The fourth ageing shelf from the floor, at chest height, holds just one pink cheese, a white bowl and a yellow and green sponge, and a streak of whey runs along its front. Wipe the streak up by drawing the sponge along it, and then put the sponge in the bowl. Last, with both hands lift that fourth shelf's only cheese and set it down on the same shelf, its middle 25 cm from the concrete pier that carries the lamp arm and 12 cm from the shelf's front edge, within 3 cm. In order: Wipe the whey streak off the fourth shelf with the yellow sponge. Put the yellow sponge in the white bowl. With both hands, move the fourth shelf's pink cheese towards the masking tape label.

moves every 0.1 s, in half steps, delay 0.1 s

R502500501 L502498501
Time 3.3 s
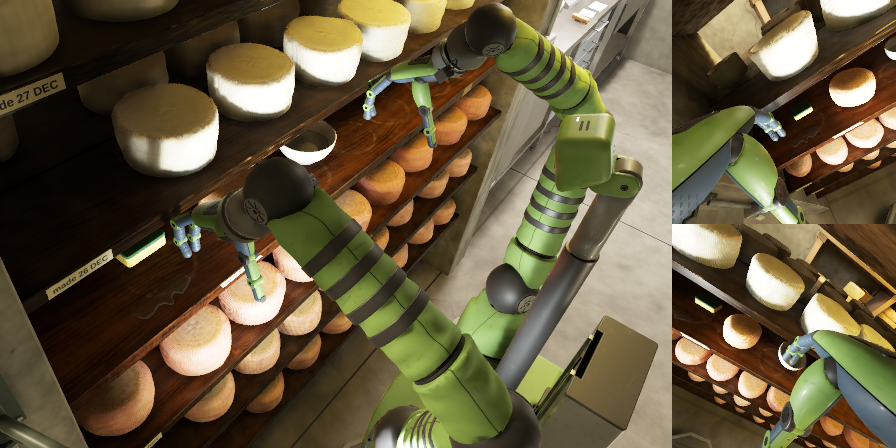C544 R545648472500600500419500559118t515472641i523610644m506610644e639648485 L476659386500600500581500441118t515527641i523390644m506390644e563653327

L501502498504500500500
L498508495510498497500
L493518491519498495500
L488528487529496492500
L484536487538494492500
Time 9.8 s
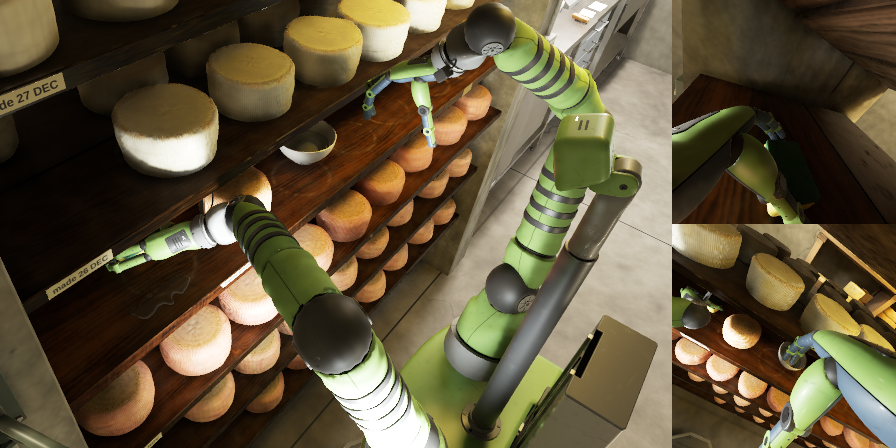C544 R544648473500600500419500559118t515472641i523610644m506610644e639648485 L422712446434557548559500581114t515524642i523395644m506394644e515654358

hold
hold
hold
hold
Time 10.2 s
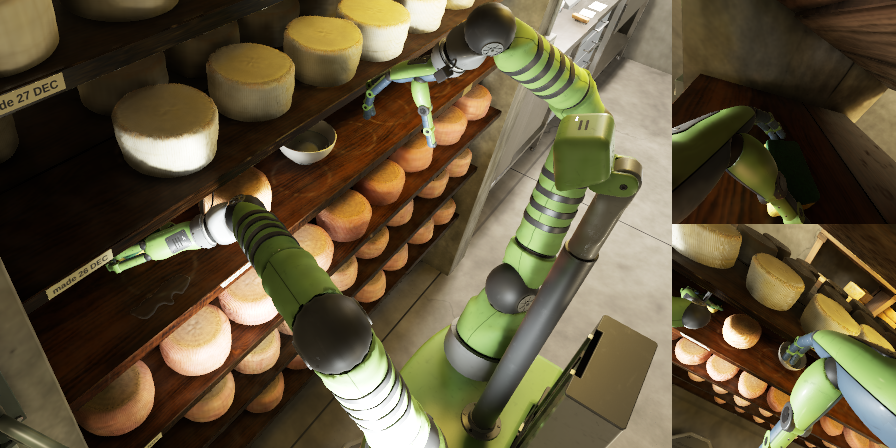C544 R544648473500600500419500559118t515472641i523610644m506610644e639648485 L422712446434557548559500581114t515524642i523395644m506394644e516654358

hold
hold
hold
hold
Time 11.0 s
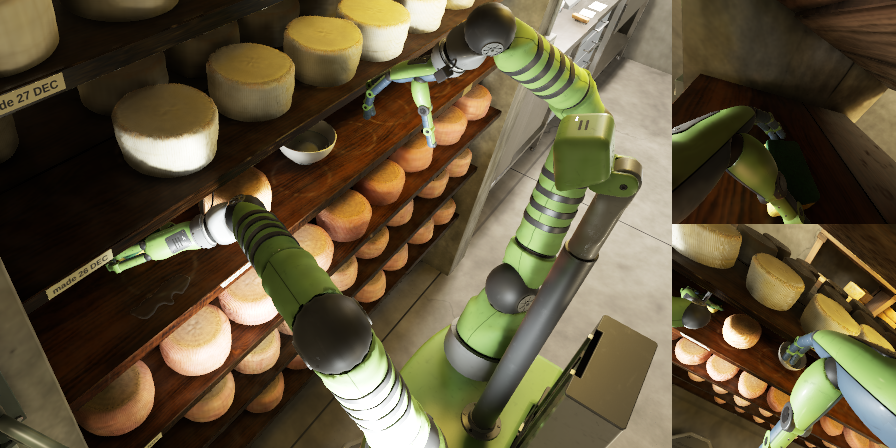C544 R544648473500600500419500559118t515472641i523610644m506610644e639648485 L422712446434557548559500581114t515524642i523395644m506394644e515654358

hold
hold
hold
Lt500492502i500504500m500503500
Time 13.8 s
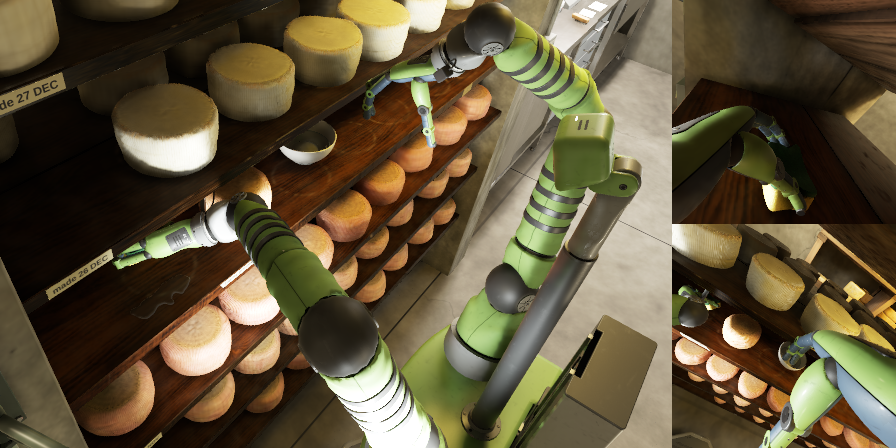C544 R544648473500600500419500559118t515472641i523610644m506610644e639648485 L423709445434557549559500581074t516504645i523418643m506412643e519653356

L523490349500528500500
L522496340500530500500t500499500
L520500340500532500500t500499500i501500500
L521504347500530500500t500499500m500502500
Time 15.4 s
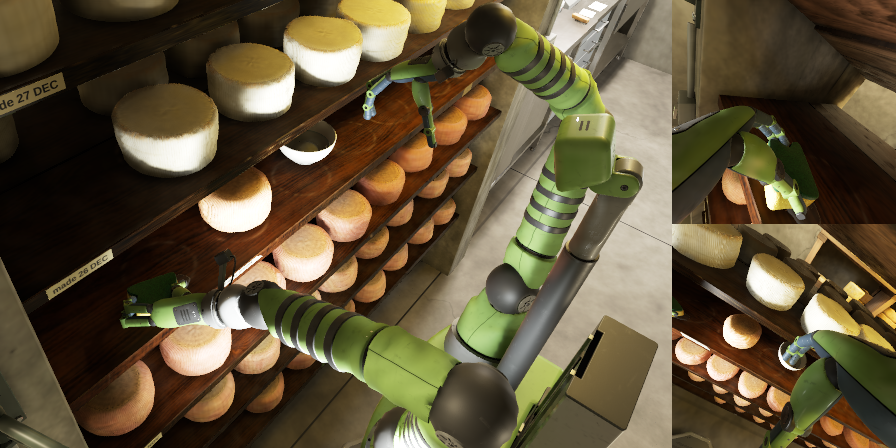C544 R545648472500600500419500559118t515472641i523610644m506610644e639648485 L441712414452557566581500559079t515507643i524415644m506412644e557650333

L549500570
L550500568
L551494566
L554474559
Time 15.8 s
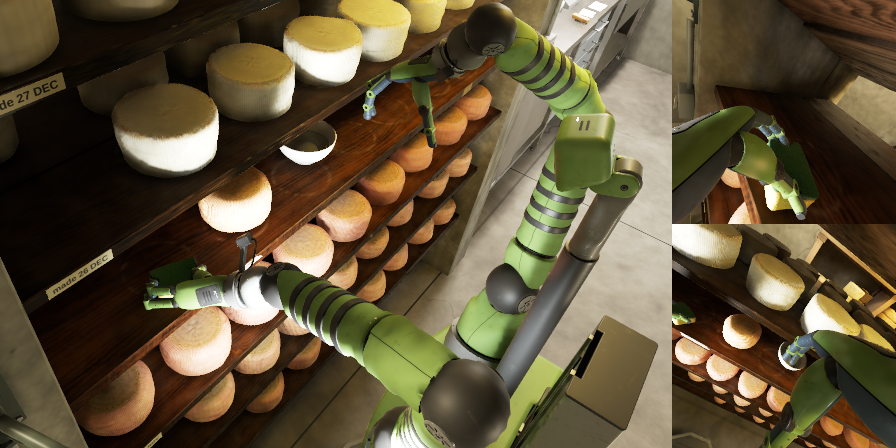C544 R545648472500600500419500559118t515472641i523610644m506610644e639648485 L448712424452557566581500559079t515507643i524415644m506412644e554650334

L559452550500504500500
L574436547500514500500
L583432545500524500500
L580444541500528500500
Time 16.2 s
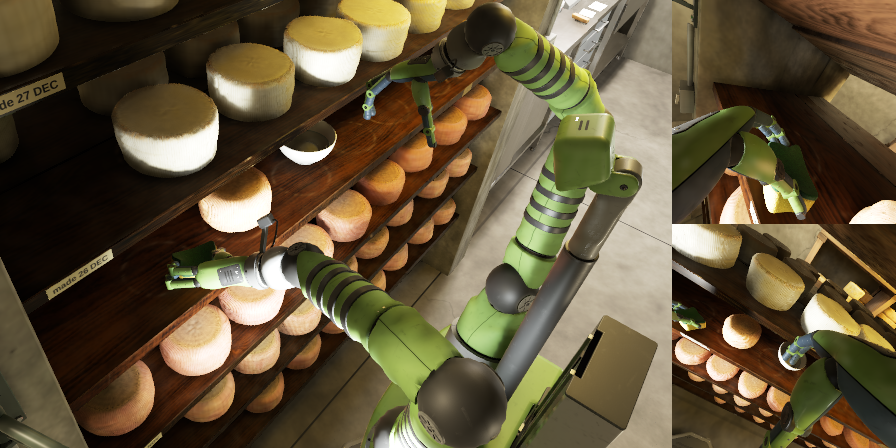C544 R545648473500600500419500559118t515472641i523610644m506610644e639648485 L456707433453557567582500557078t515507643i523415644m506412644e555650334

L564458533500524500500
L541476521500516500500
hold
hold
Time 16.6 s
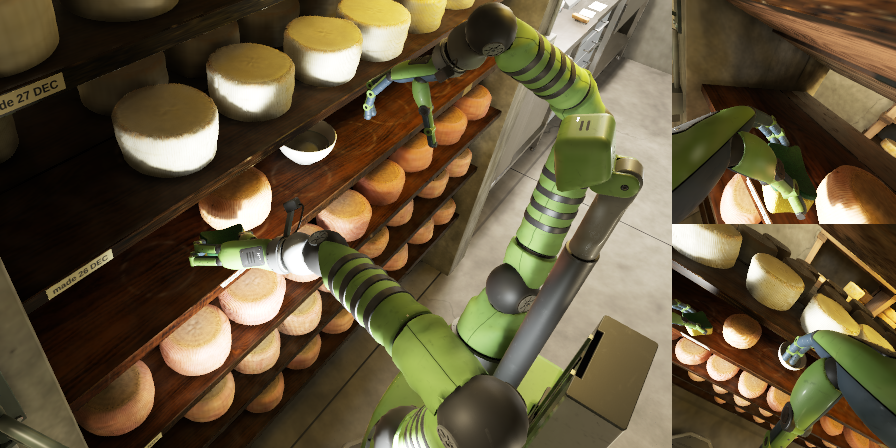C544 R545648472500600500419500559118t515472641i523610644m506610644e639648485 L467699439462557572588500547078t515507643i523416644m506412644e560652330

hold
hold
hold
hold
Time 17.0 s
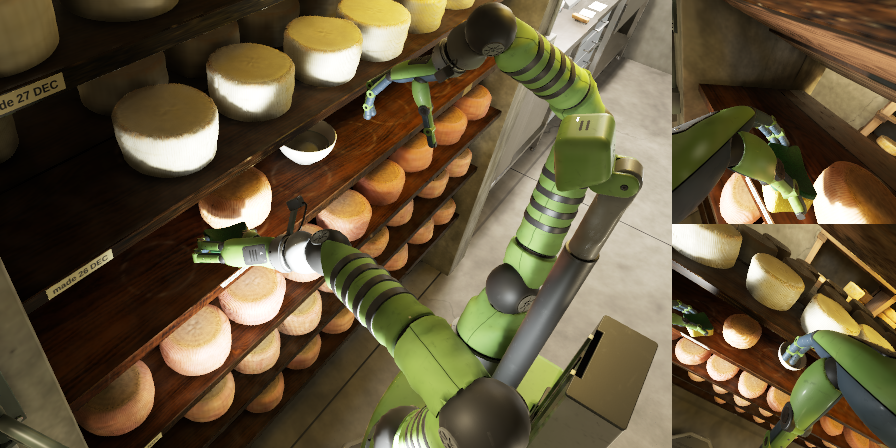C544 R545648472500600500419500559118t515472641i523610644m506610644e639648485 L468699439463557573589500545078t515507643i523416644m506412644e560652329

hold
hold
L500500500
hold
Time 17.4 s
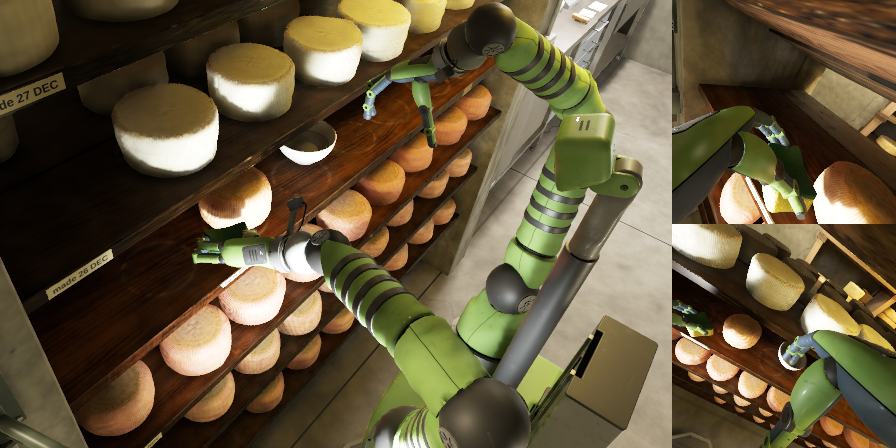C544 R545648472500600500419500559118t515472641i523610644m506610644e639648485 L468699439463557573589500545078t515507643i523416644m506412644e560652329

hold
L509494506501506503500
L518488514500512504500
L533480526501522509500
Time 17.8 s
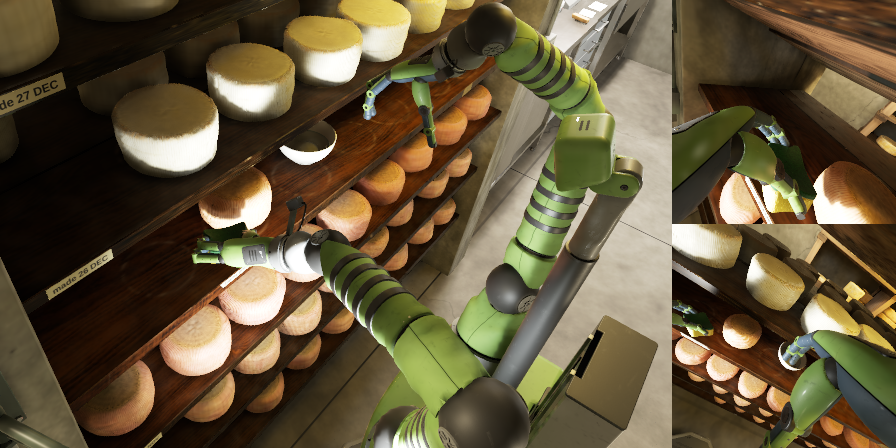C544 R545648472500600500419500559118t515472641i523610644m506610644e639648485 L468699440463557573589500545078t515507643i523416644m506412644e560652329

L544472540501532513500
L554464548502540516500
L560460555503544519500
L565458559503548519500
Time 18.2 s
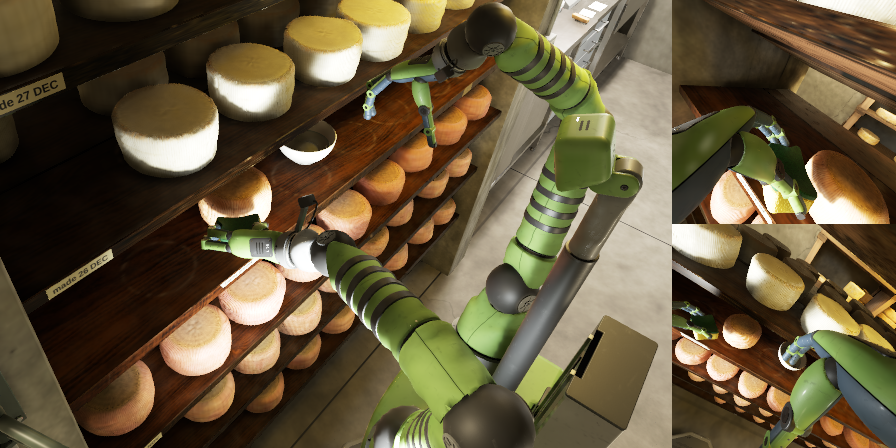C544 R545648472500600500419500559118t515472641i523610644m506610644e639648485 L474696445470555578595505532078t515507643i523416644m506412644e562653327

L564458561503548519500
L564458565502548520500
L560460570502548520500
L557464582502548520500
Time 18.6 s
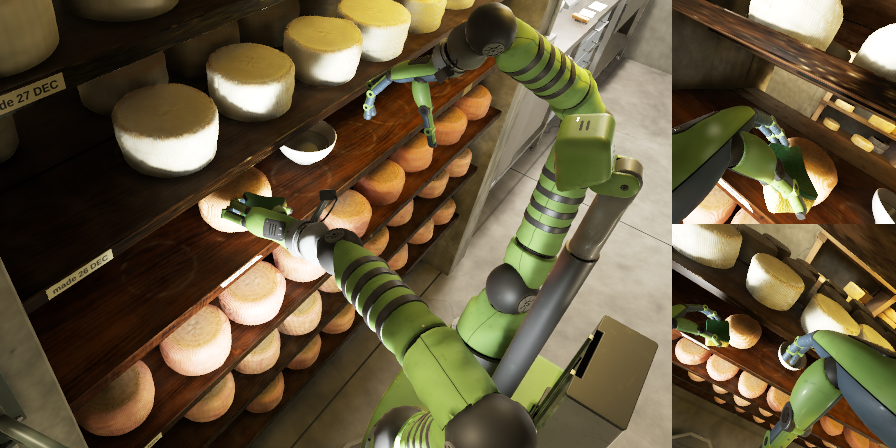C544 R545648472500600500419500559118t515472641i523610644m506610644e639648485 L484689454485552584599515508078t515507643i523416644m506412644e562654325

L552470595502548520500
L545476607504546521500
L537484617504542521500
L527490623505538519500
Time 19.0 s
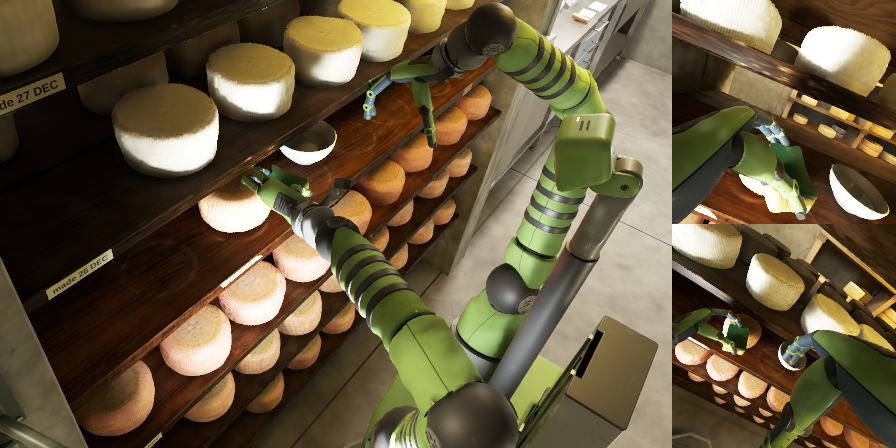C544 R545648472500600500419500559118t515472641i523610644m506610644e639648485 L493684468501550586595526484078t515507643i523416644m506412644e555652329

L521496629505536519500
L517500639505534519500
L512506645505532519500
L510510649507530520500
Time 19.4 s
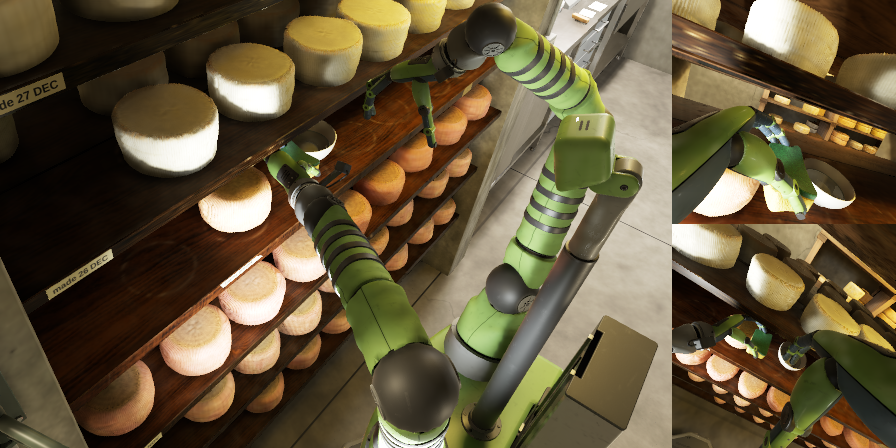C544 R545648472500600500419500559118t515472641i523610644m506610644e639648485 L497683487513549586587535467078t515507643i523416644m506412644e539650340

L507512652507528520500
L507512652508528518500
L505512651508528518500
L503520640505528515500
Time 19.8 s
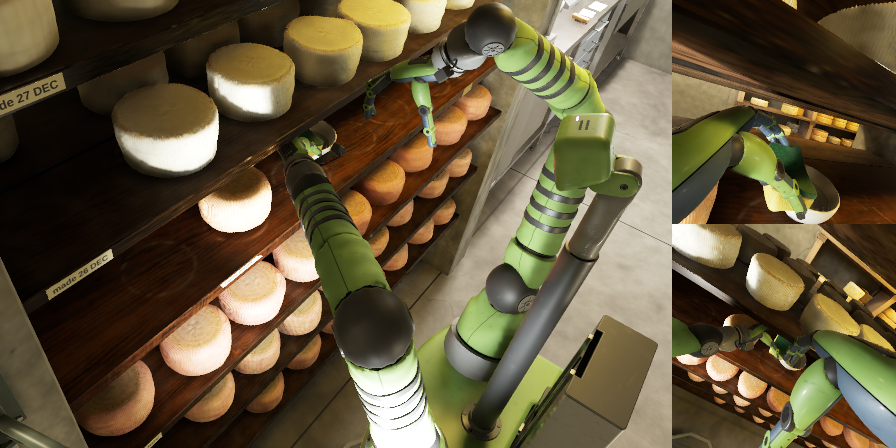C544 R545648473500600500419500559118t515472641i523610644m506610644e639648485 L499685510521549585577545455078t515507643i523416644m506412644e526650361

L502536622501524509500
L500550591496518500500
L501558556492510493500
L501560529492506488500
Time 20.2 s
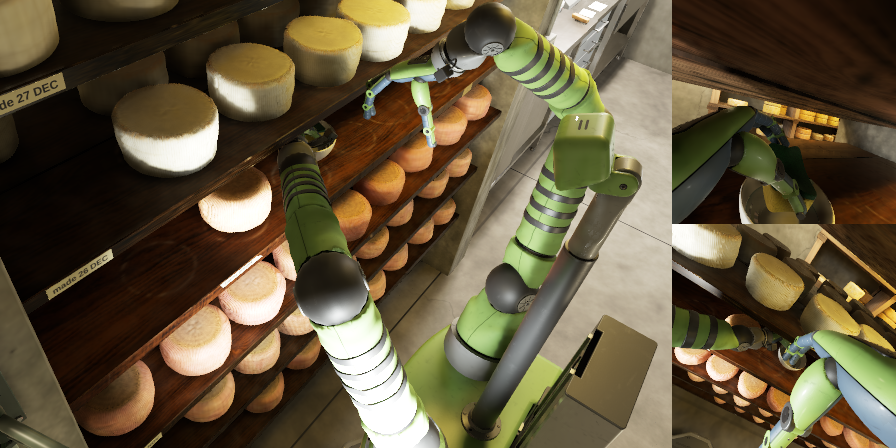C544 R544648473500600500419500559118t515472641i523610644m506610644e639648485 L499690530530550581568549445078t515507643i523416644m506412644e514656379

L500556511490502487500
L501544503491500490500
L500526500494500493500
hold
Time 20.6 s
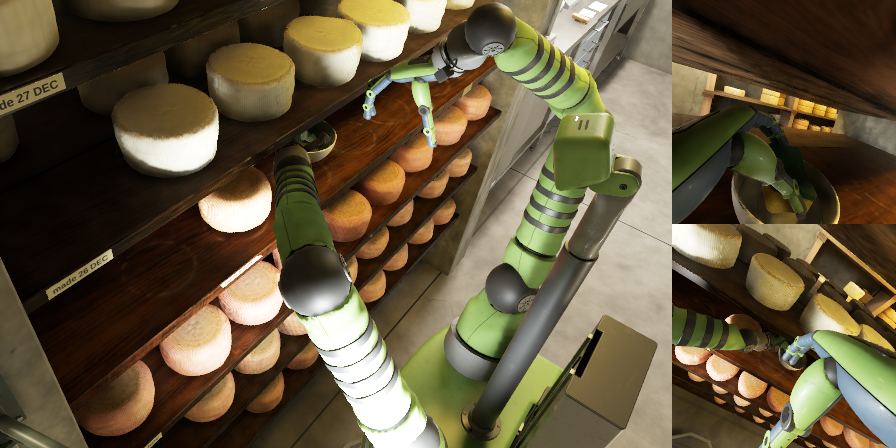C544 R545648473500600500419500559118t515472641i523610644m506610644e639648485 L499699534535552578569542441078t515507643i523416644m506412644e509659384

hold
hold
L502500496
hold
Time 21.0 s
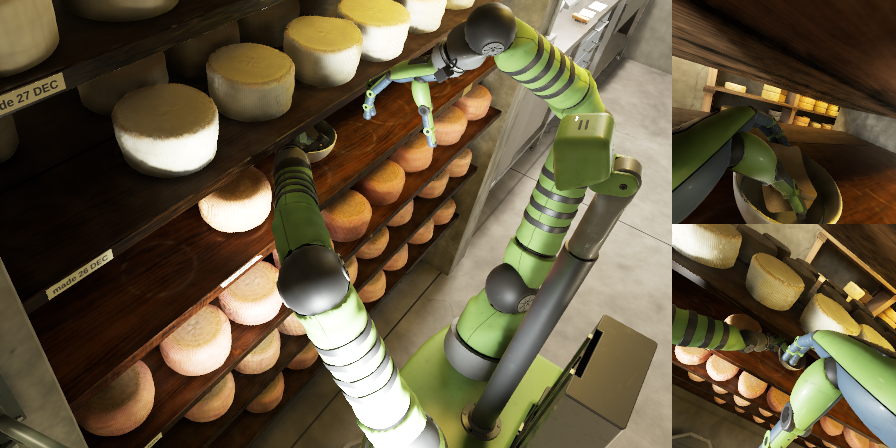C544 R545648473500600500419500559118t515472641i523610644m506610644e639648485 L499701534536552577570541441078t515507643i523416644m506412644e509660384

L501498498t500500501i499500500m500501500
L497498501t500506502i500493500m500496500
L497496503t500508501i500486500m500489499
L494496504t500509499i500485500m500488499
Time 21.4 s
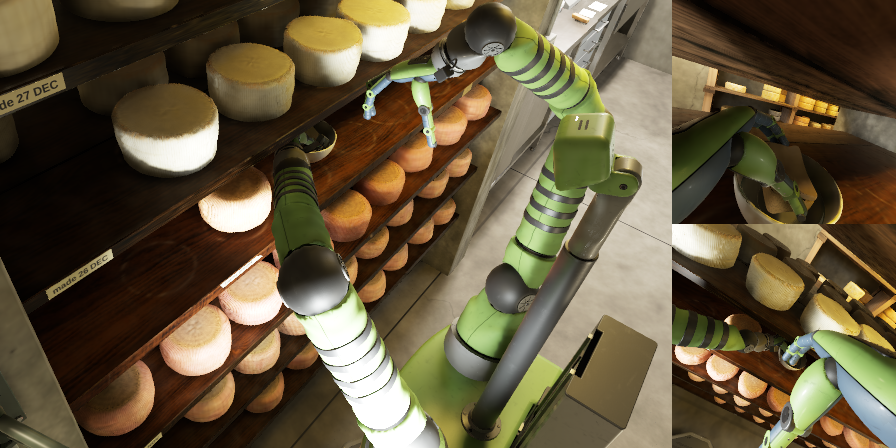C544 R545648473500600500419500559118t515472641i523610644m506610644e639648485 L499701534535552577570541441080t515508644i523415644m506412644e508660384

L497496503t500509496i500489499m500490499
Lt500508496i500496500m500494500
Lt500507495i500499500m500499500
Lt500504497
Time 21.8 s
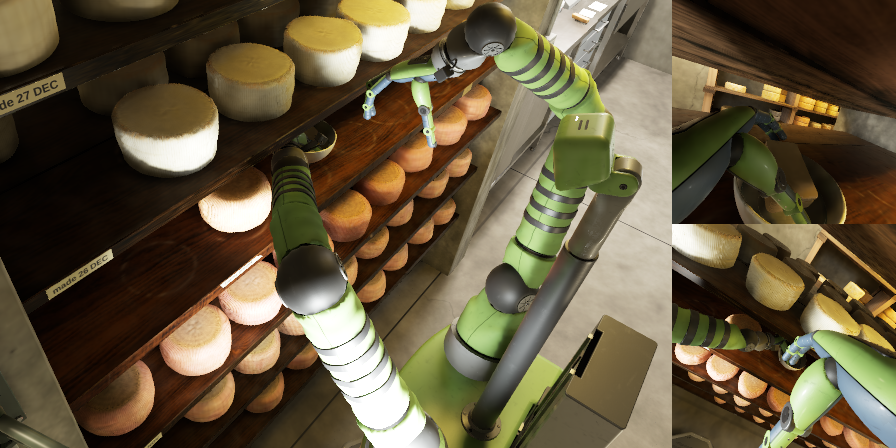C544 R545648473500600500419500559118t515472641i523610644m506610644e639648485 L498701535535552577570540441108t515521643i523399644m506397643e508660385

Lt500499500m500502500
Lt500499502
Lt500496502
L501498498
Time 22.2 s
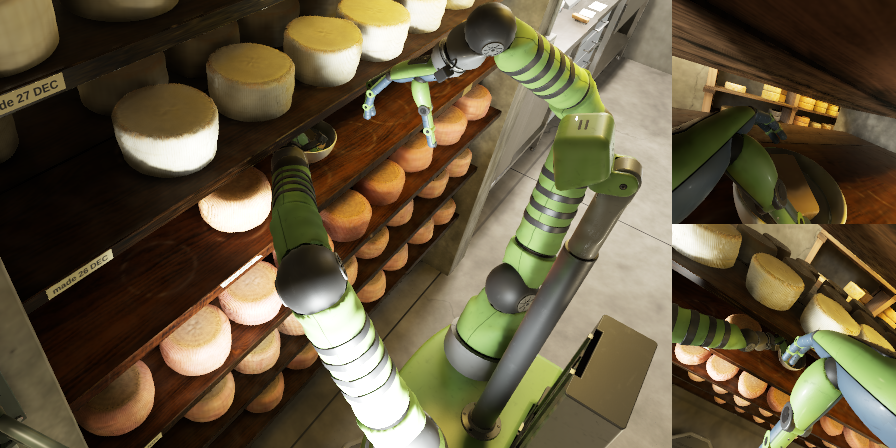C544 R545648473500600500419500559118t515472641i523610644m506610644e639648485 L498701535536552577570540441108t515522642i523399644m506398643e508660385

L501496498t500501501i500498500m500498500
R503502499497500503500 L500484500503500503500t500507499i500492500m500492500
R502508501491498507500 L499466497507500509500t500509498i500491500m500491500
R500516504481498514500 L499440487514500514500t500505498
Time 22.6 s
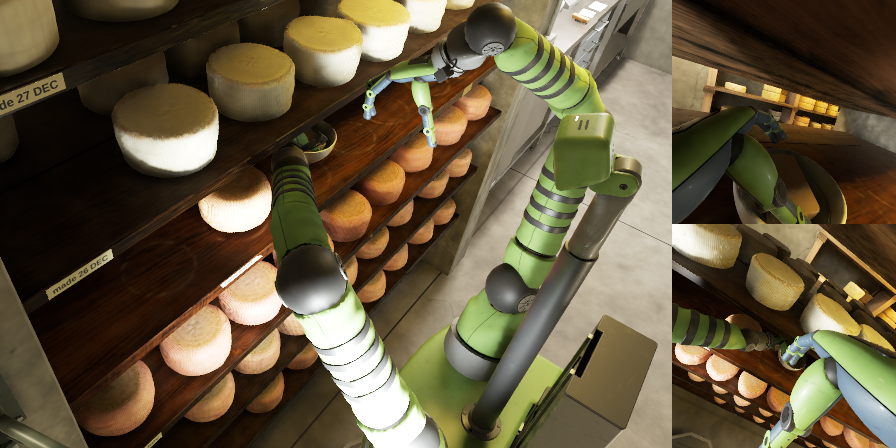C544 R545648473500600500419500559118t515472641i523610644m506610644e639648485 L498700535535552577570541441112t515523643i523396644m506396644e508660385

R501522509472496521500 L501424470517498518500
R498528510466496525500 L509434437513496510500
R499532513462496530500 L518456404508494501500
R497536512459496531500 L525480376501494492500
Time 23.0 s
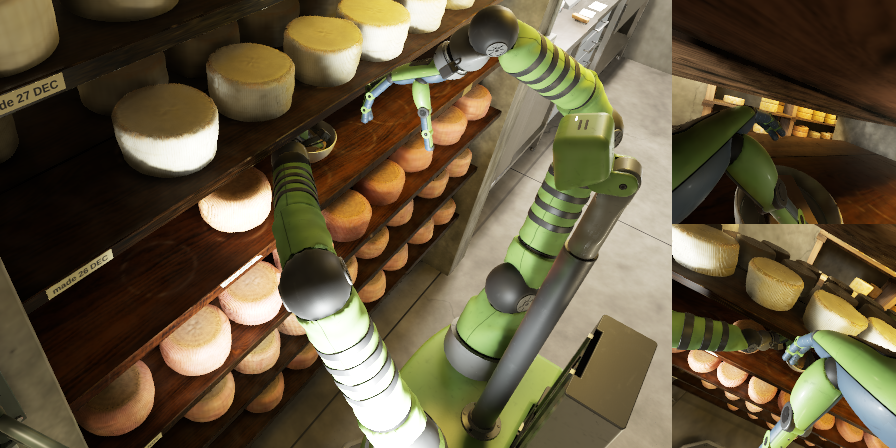C544 R544651473492599488418500558118t515472641i523610644m506610644e646650488 L498691532531549581567550444118t515528641i523390644m507390643e510658380

R495540513459496531500 L527494364499494487500
R493544512459498531500 L531500359495494485500
R491550511459498531500 L530502359496494483500
R489556511459500531500 L530504359496494483500
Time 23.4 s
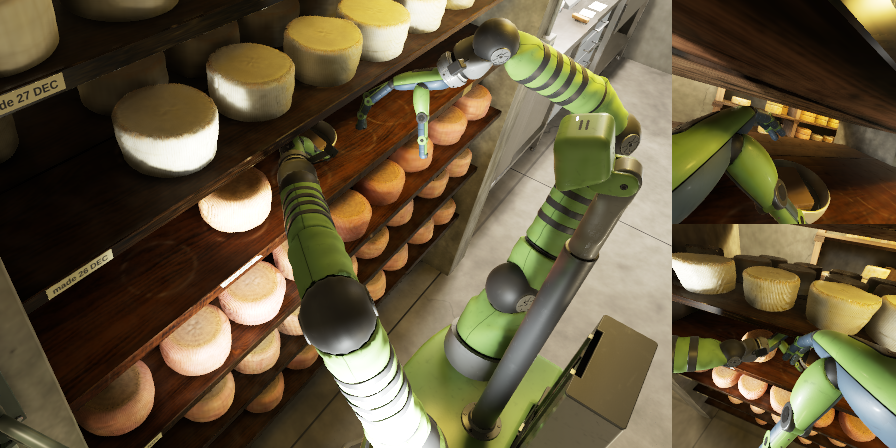C544 R542656474479593470417499556118t515472641i523610644m506610644e659655492 L501688516530547583570548447118t515528641i523390644m507390643e518653363

R487564510459502531500 L531504359496494483500
R484570508457504530500 L530506359493494484500
R480576507457506530500 L525508359494492483500
R475582507458508528500e548538524 L511510357495490481500
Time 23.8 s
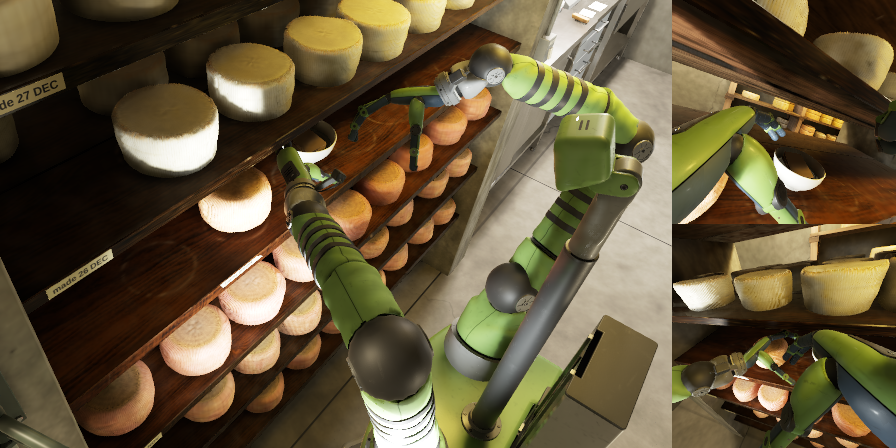C544 R539665475463578449417498556118t515472641i523610644m506610644e670661494 L505689492531546583577540449118t515528641i523390644m507390643e536649346

R469586507460510529500e538532524 L493512359496488477500
R460586508460512529500 L470514362500486474500
R449584509462516530500 L450516369501482472500
R433580511465522529500 L431520379503480471500
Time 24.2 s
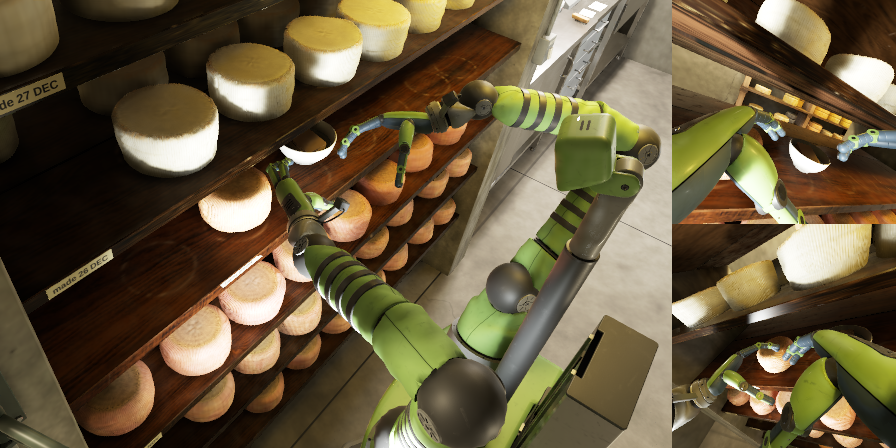C544 R535676475452561437420498560118t515472641i523610644m506610644e676666498 L506690473531545584582532453118t515528641i523390644m507390643e555651332

R421574513469528528500 L415522390503478471500
R410566515472532525500 L402530402503478471500
R401558516475536524500 L393536418503480471500
R396550518478538523500 L390546440503484471500
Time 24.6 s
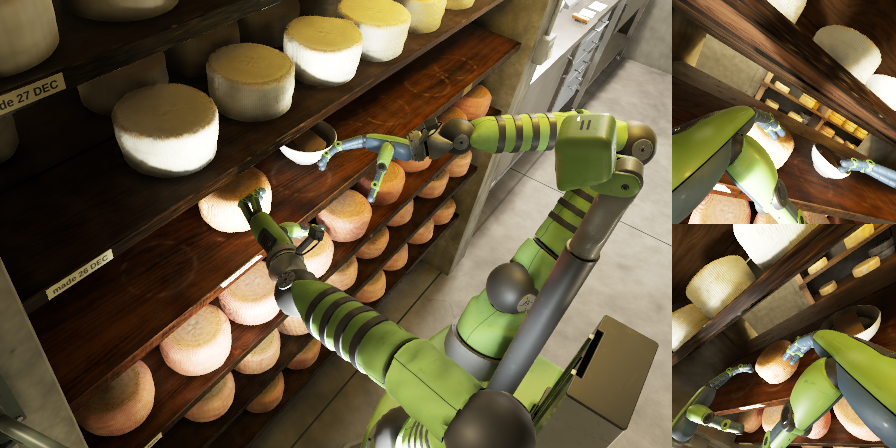C544 R522688477435538434429498570118t515472641i523610644m506610644e672663498 L494693453528538588591518464118t515528641i523390644m507390643e561653325

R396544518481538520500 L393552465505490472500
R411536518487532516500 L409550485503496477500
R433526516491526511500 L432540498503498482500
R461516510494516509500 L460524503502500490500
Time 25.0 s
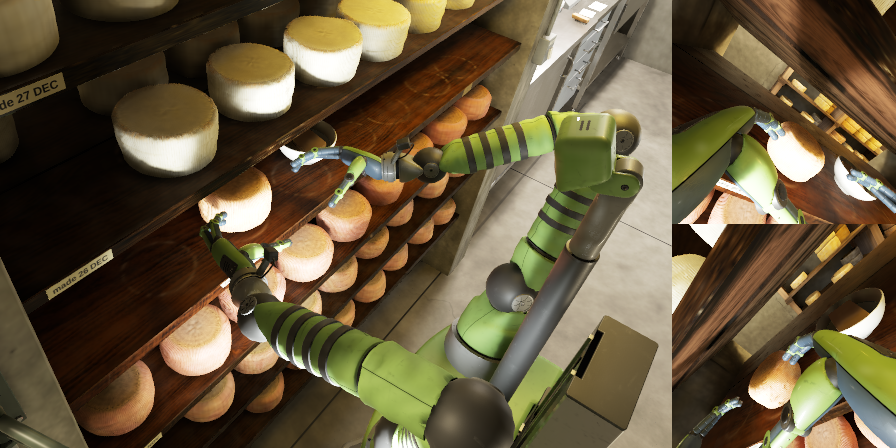C544 R505694480420524445443500582118t515472641i523610644m506610644e655653491 L478700446527532591595504470118t515528641i523390644m507389643e554652329

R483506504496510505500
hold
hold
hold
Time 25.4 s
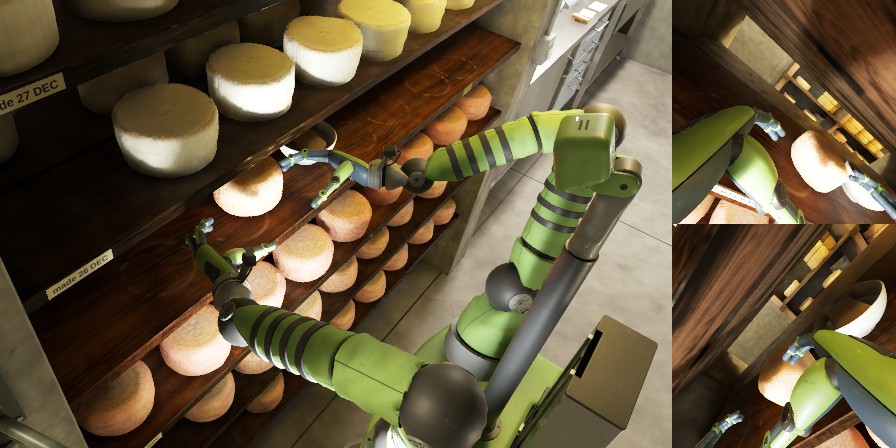C544 R500696482416520450449500586118t515472641i523610644m506610644e648651490 L472703446529530591595500470118t515528641i523390644m507389643e548651332

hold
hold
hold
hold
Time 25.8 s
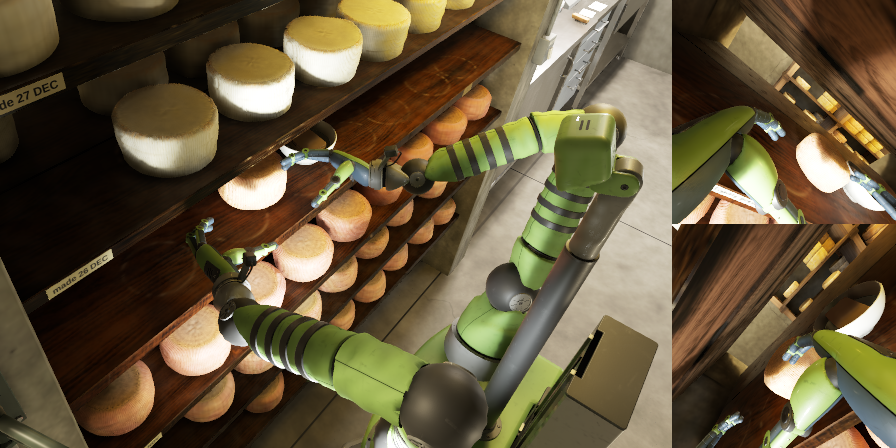C544 R500696482415520451450500586118t515472641i523610644m507610644e648651490 L473703446529530591595500470118t515528641i523390644m507389643e548651332

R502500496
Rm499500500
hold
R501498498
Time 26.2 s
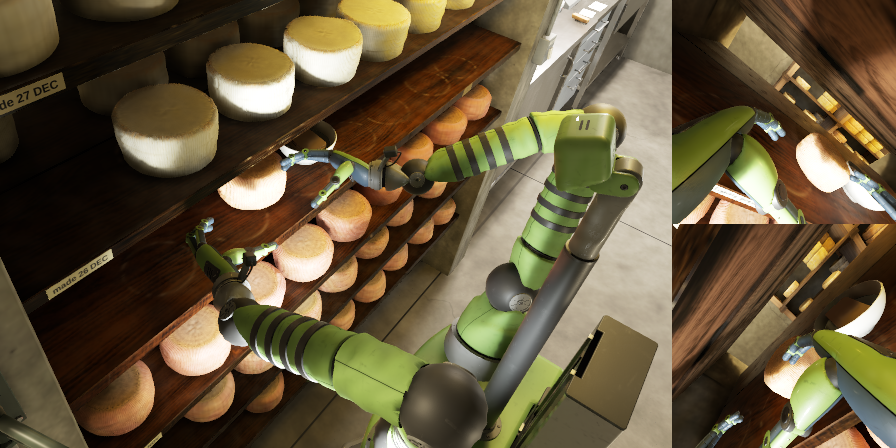C544 R500696482415520451450500586118t515472641i523610644m507610644e648651490 L473703446529530591595500470118t515528641i523390644m507389643e548651332

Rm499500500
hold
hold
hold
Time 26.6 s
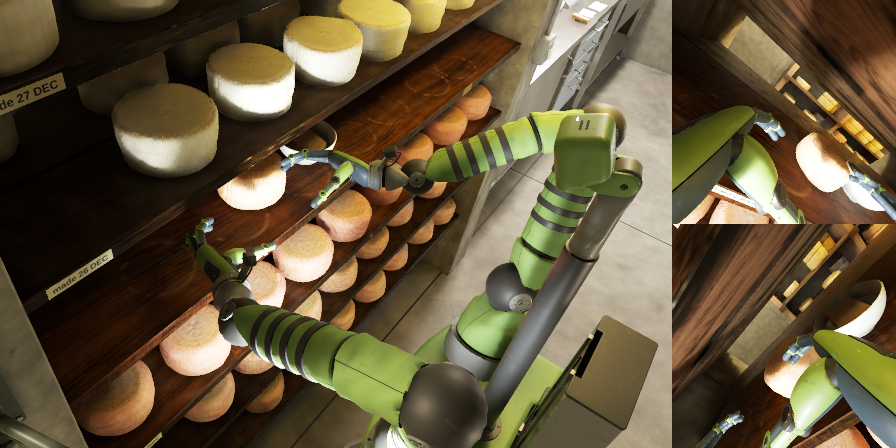C544 R500696481415520451450500586118t515472641i523610644m506610643e648651490 L472703446529530591595500470118t515528641i523390644m507389643e548651332

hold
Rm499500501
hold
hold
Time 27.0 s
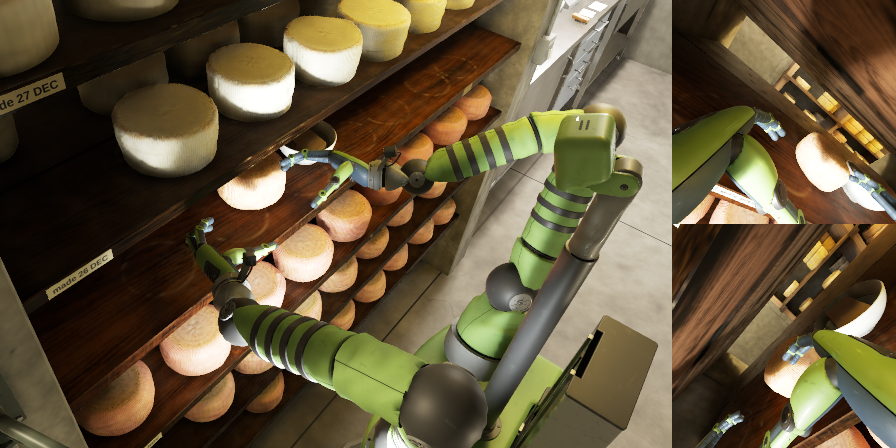C544 R500696481415520450449500586118t515472641i523610644m506610644e648651490 L472703446529530591595500470118t515528641i523390644m507389643e548651332

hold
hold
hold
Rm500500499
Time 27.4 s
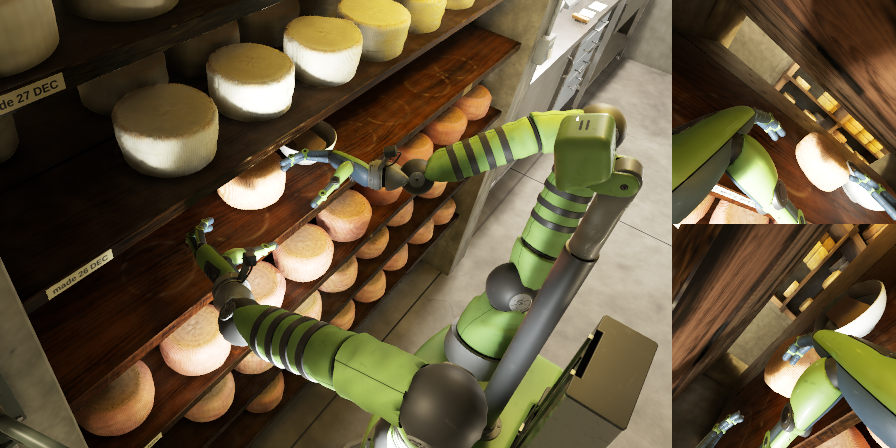C544 R500696481415520451450500586118t515472641i523610644m506610644e648651490 L472703446529530591595500470118t515528641i523390644m507389643e548651332

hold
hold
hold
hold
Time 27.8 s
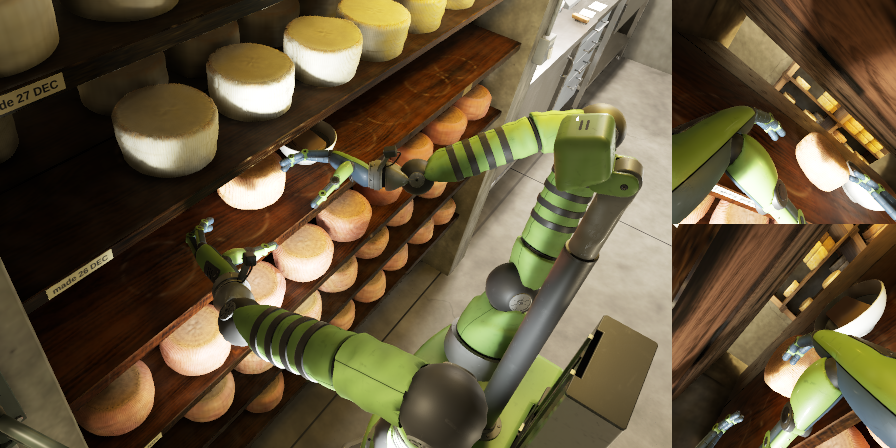C544 R500696481415520450449500586118t515472641i523610644m505610644e648651490 L472703446529530591595500470118t515528641i523390644m507389643e548651332

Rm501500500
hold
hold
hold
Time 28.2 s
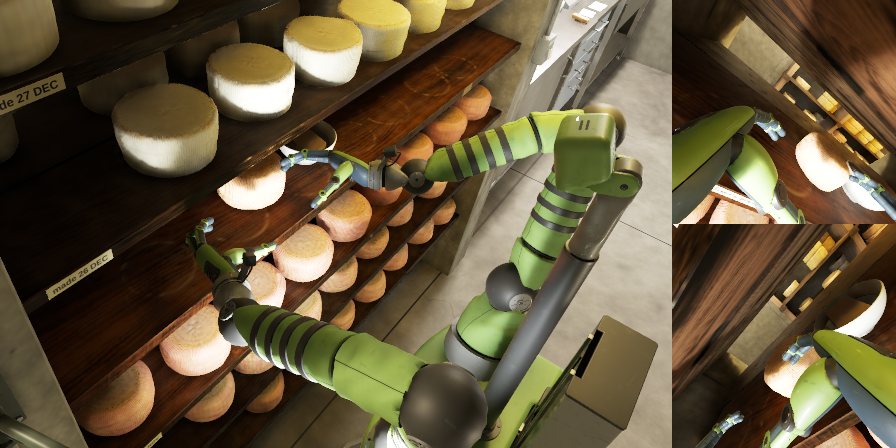C544 R500696481415520450449500586118t515472641i523610644m506610643e648651490 L472703446529530591595500470118t515528641i523390644m507389643e548651332

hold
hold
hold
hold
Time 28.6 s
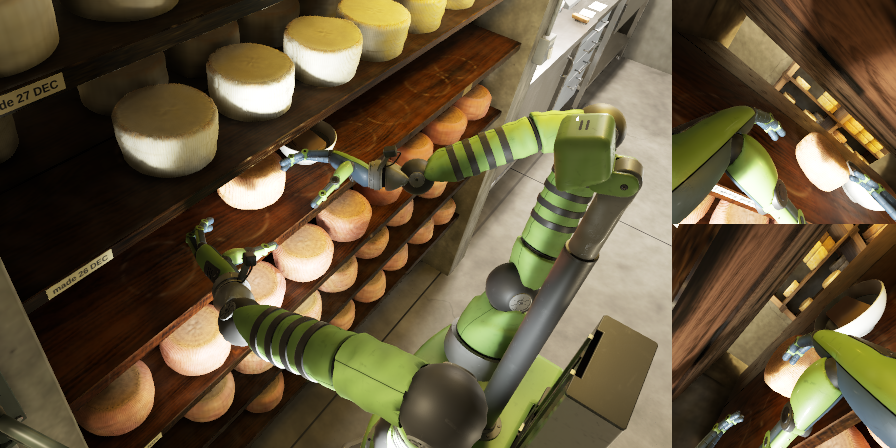C544 R500696481415520450449500586118t515472641i523610644m506610643e648651490 L472703446529530591595500470118t515528641i523390644m507390643e548651332

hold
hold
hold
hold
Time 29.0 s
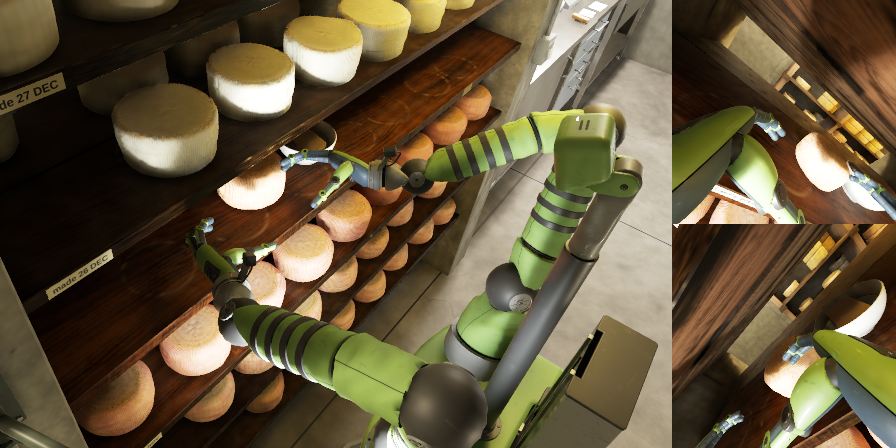C544 R500696481415520450449500586118t515472641i523610644m506610643e648651490 L472703446529530591595500470118t515528641i523390644m507390643e548651332

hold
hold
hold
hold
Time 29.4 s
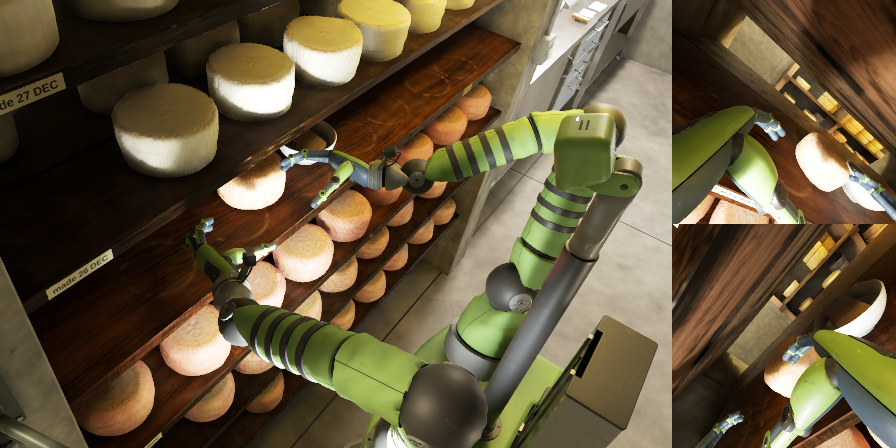C544 R500696481415520450449500586118t515472641i523610644m506610643e648651490 L472703446529530591595500470118t515528641i523390644m507390643e548651332

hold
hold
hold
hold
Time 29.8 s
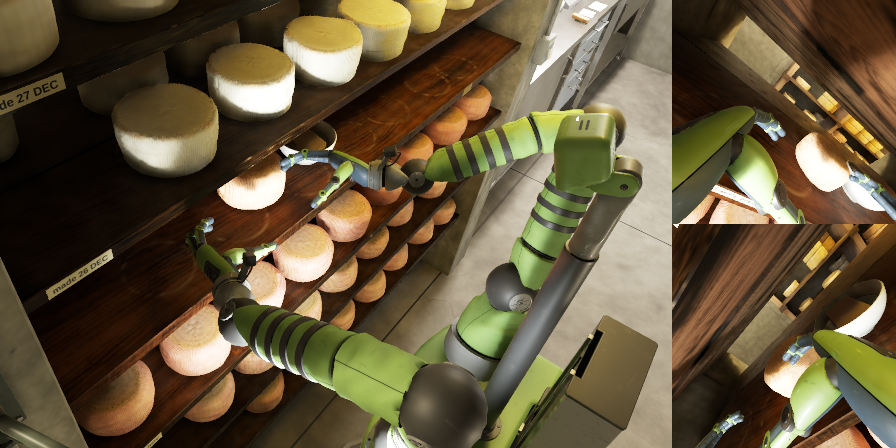C544 R500696481415520450449500586118t515472641i523610644m506610643e648651490 L472703446529530591595500470118t515528641i523390644m507389643e548651332

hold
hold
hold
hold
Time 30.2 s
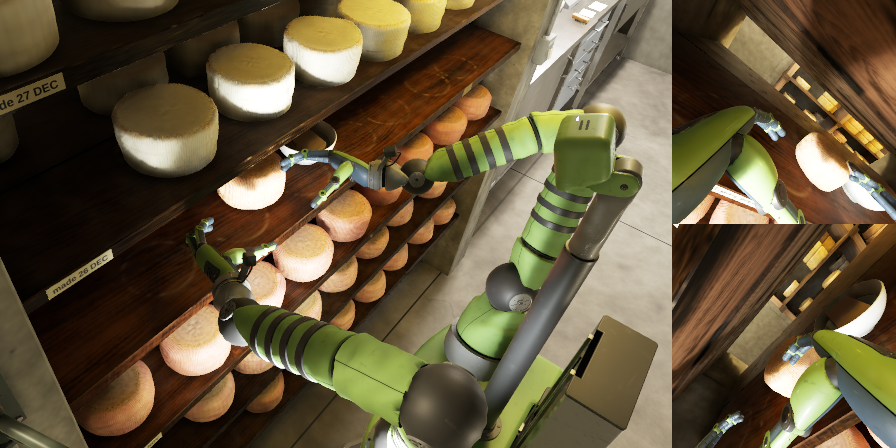C544 R500696481415520450449500586118t515472641i523610644m506610643e648651490 L472703446529530591595500470118t515528641i523390644m507390643e548651332

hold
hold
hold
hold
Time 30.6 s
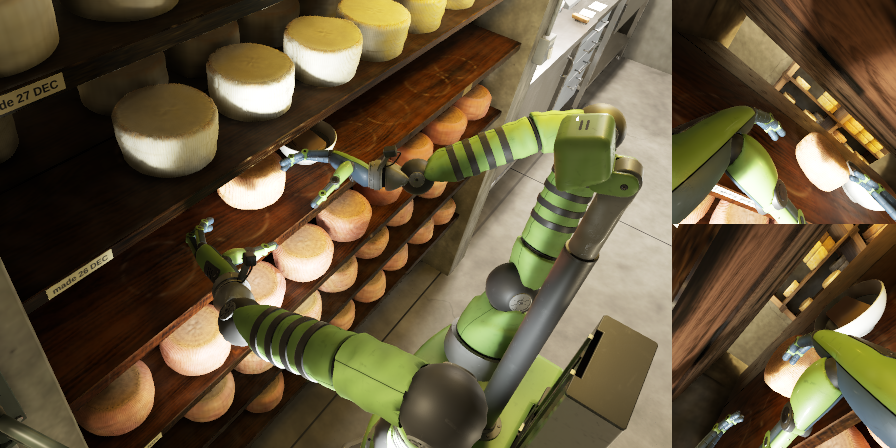C544 R500696481415520450449500586118t515472641i523610644m506610643e648651490 L472703446529530591595500470118t515528641i523390644m507389643e548651332

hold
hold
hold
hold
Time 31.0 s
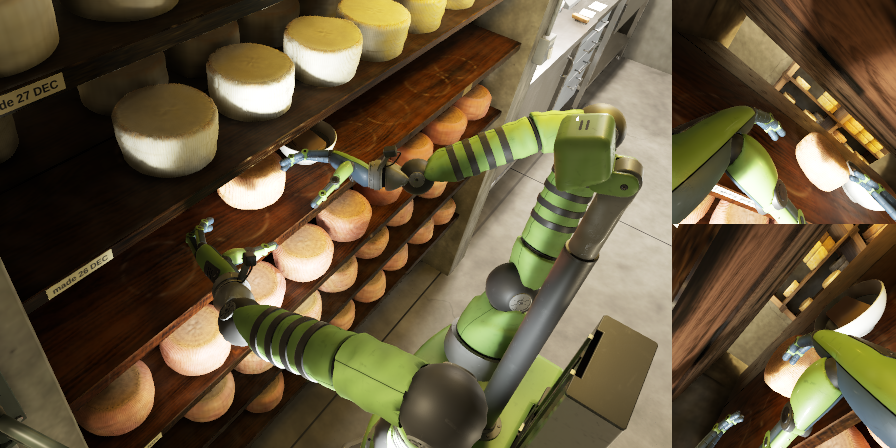C544 R500696481415520450449500586118t515472641i523610644m506610643e648651490 L472703446529530591595500470118t515528641i523390644m507390643e548651332

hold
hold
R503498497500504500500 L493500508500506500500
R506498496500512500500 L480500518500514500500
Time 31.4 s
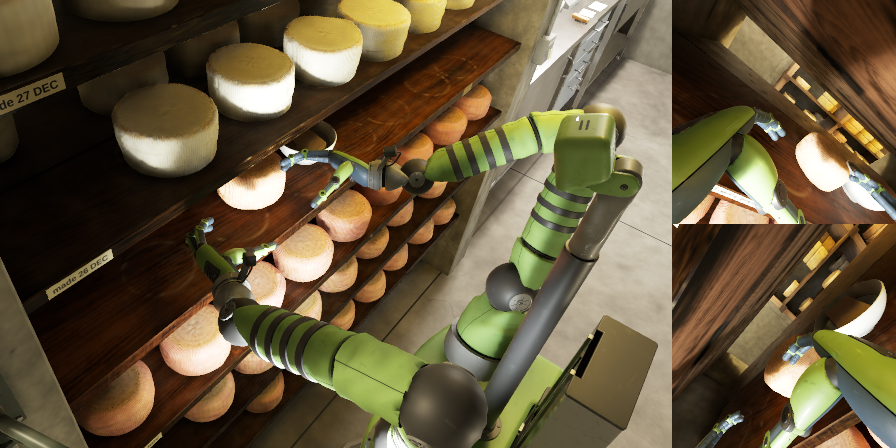C544 R500696481415520450449500586118t515472641i523610644m506610643e648651490 L472703446529530591595500470118t515528641i523390644m507389643e548651332

R509498493500524500500 L460502534502526501500
R514502493500534500500 L445504549502536501500
R515504491500544500500 L432506561502544501500
R515508491500548500500 L426508569502548501500
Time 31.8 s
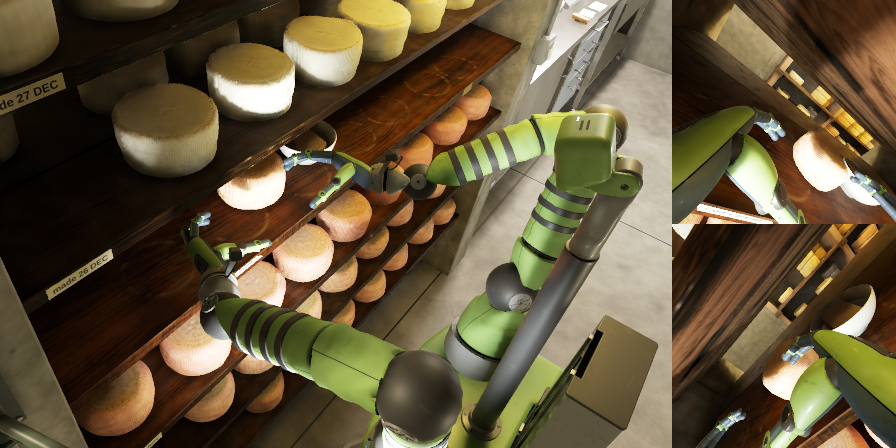C544 R501695481411519458458500591118t515472641i523610644m506610643e648651489 L468703450538530588592501460118t515528641i523390644m507390643e539651337

R510512496500552500500 L426508576502552501500
R504518500500552500500 L427508578502552501500
R495524507500554500500 L433508585503552499500
R489528511500552500500 L437506591503552499500
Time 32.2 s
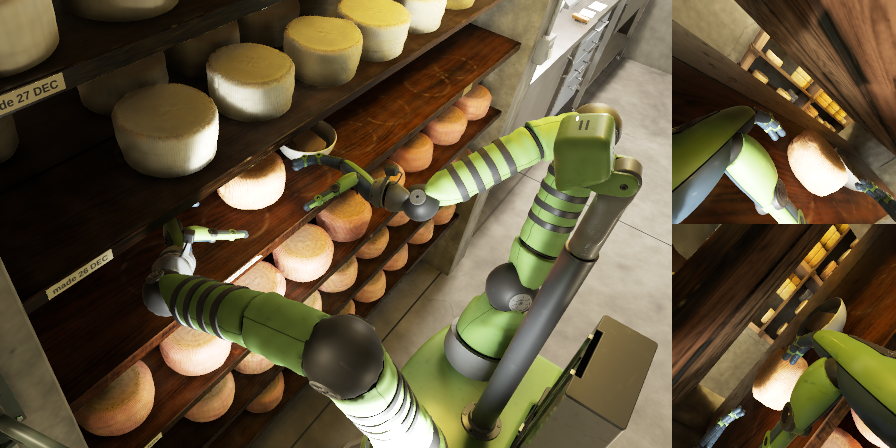C544 R502697482403519483482500598118t515472641i523610644m506610643e643650488 L458704460559529575578502438118t515528641i523390644m507390643e516655352

R484530513500552500500 L445506598504552500500
R481530514500552500500 L451504605504552502500
R479530515500552500500 L464506610504552502500
R471530518500550500500 L481506611502548501500
